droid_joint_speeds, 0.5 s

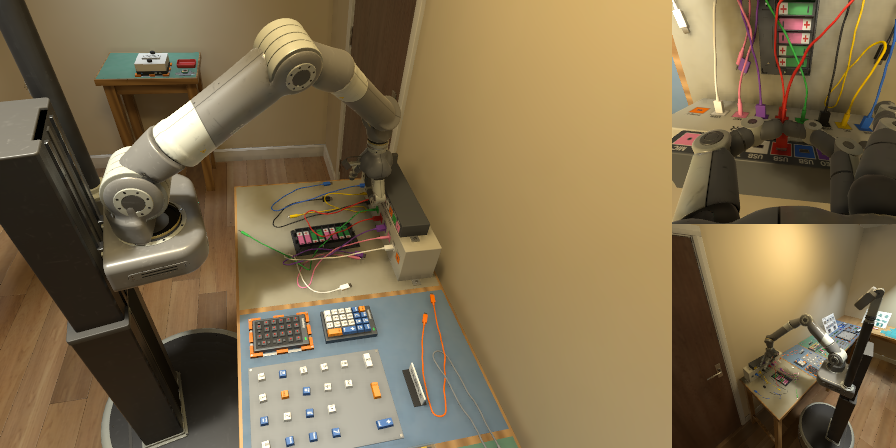R joints 10 47 28 89 -47 60 -67, 668 90 948, 2 -5 -100, 16 99 -5, 0, tips 0 -13 158, 30 118 163, 0 8 160, -30 117 163. Torso joints 825. Base. Camera 150 -727 1716, 33 66 -68, 92 -39 7

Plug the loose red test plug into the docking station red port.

[-0.01, -0.03, -0.01, 0.04, -0.04, -0.13, 0.03, 1.00, 0.000, 0.004, -0.003, 0.000, -0.005, 0.005, 0.000, -0.009, -0.006, 0.000, -0.005, 0.005, 0.000, 0.000, 0.000, 0.000]
